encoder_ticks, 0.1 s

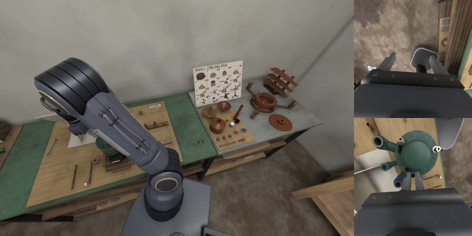R joints -21 34 -43 89 0 68 148, 458 -309 238, -17 -1 -99, -29 96 4, 10. L joints -34 32 -77 86 16 73 -26, 436 400 324, 0 -1 -100, 26 -96 1, 92. Torso joints 565. Base. Head -76 52. Camera -9 -73 792, 14 -60 -78, -97 -24 0
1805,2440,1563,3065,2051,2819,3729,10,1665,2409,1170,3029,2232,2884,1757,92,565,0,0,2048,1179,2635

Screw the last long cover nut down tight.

1805,2440,1564,3065,2052,2819,3728,25,1665,2409,1170,3029,2232,2884,1757,92,565,0,0,2048,1179,2635
